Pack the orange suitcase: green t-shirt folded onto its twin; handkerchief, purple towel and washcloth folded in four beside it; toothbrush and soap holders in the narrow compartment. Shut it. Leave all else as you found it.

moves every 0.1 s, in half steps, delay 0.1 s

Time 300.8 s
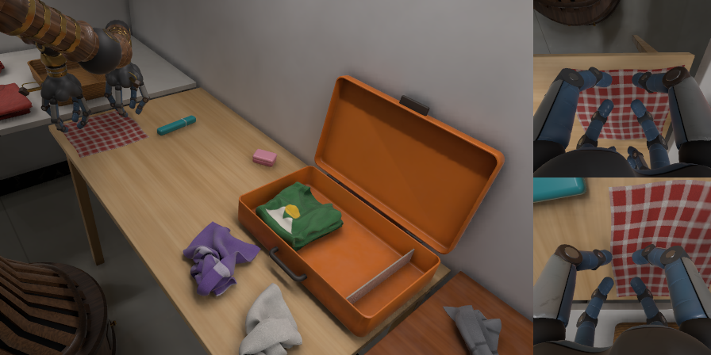C537 R385694596500600499401500511050t500465679i535500679m500535679r465500679e404599496 L344694563500600500401500511050t500535679i535500679m500465679r465500679e249594595

hold
R500498497
hold
hold
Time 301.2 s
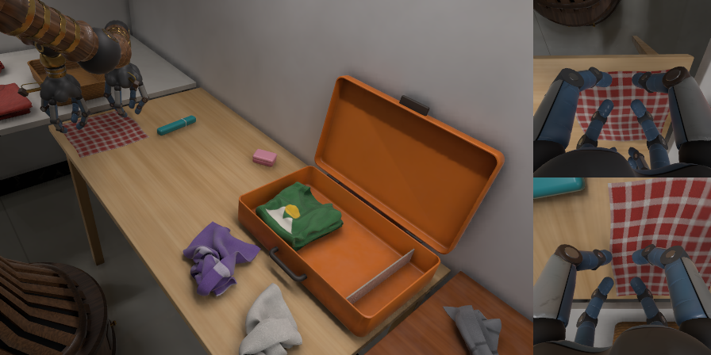C537 R385694597500600500401500511050t500465679i535500679m500535679r465500679e404600496 L343694563500600500401500511050t500535679i535500679m500465679r465500679e249594595

L500500497
R501496496 L501500496
hold
R500498494
hold
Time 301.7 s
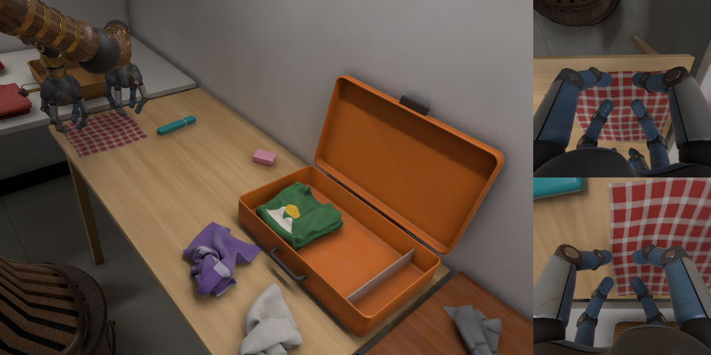C537 R385694597500600500401500511050t500465679i535500679m500535679r465500679e404600496 L344694563500600500401500511050t500535679i535500679m500465679r465500679e249594595

R500498497
R500504497 L501504499
R500516497 L501516499
R501528499 L501530499
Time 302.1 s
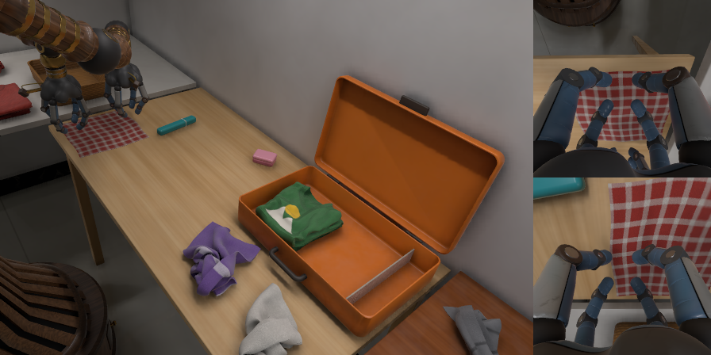C537 R385695596500600500401500511050t500465679i535500679m500535679r465500679e404600496 L344695563500600500401500511050t500535679i535500679m500465679r465500679e249594595

R501538499 L503538500
R501538499 L503538500
R501532499 L501532499
R501520499 L499520499
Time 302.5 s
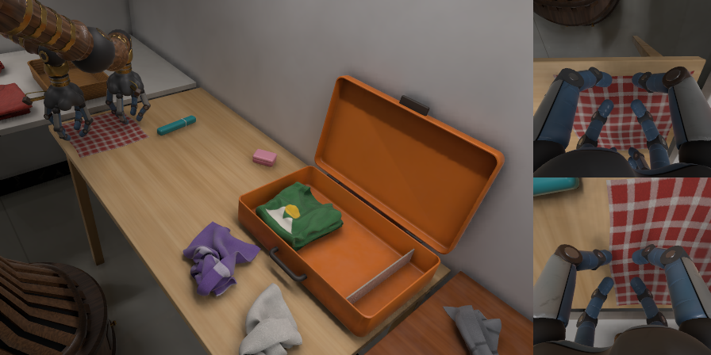C537 R385703597500600500401500511050t500465679i535500679m500535679r465500679e399600498 L344703564500600500401500511050t500535679i535500679m500465679r465500679e251597593

L499508499
hold
hold
hold
